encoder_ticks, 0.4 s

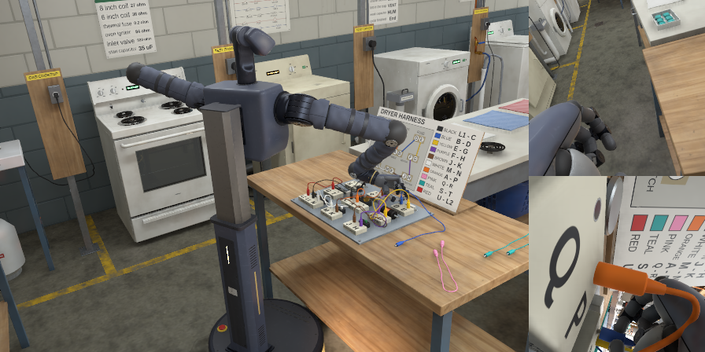R joints 60 60 -115 106 20 -113 84, 328 -503 40, -48 -75 -45, 82 -56 6, 0, tips 17 35 105, 19 56 108, 6 45 63, -10 43 55, -22 42 51. L joints 47 125 -68 122 143 -36 -31, 319 433 271, -6 -34 -94, -99 17 0, 14, tips 17 -27 106, 17 -67 108, 6 -44 74, -10 -40 66, -22 -39 60. Torso joints 817. Base. Camera -1265 -1106 865, 72 58 -38, 60 -80 -8
2728,2728,734,3258,2272,768,3008,0,17,35,105,19,56,108,6,45,63,-10,43,55,-22,42,51,2577,3474,1276,3441,3674,1637,1699,14,17,-27,106,17,-67,108,6,-44,74,-10,-40,66,-22,-39,60,817,0,0,2048

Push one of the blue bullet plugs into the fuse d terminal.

2714,2716,734,3239,2273,779,3015,0,22,58,91,24,35,91,6,45,63,-10,43,56,-22,42,51,2574,3474,1281,3442,3672,1637,1704,14,16,-27,107,17,-67,108,6,-44,74,-10,-40,65,-21,-40,60,817,0,0,2048
